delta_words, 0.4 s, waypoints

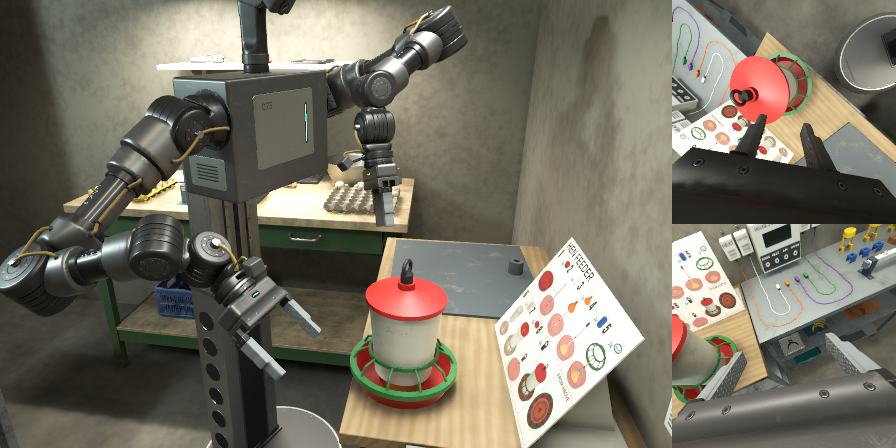R -71 465 652, 71 62 -33, -42 0 -91, 110. L 103 379 1000, 10 94 -33, -23 35 91, 48. Base. Camera 713, 0 36 93, 100 1 0

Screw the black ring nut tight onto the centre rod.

R right 1 near 1 tipaway 0 L right 1 down 1 near 1 tipaway 0 B500500500
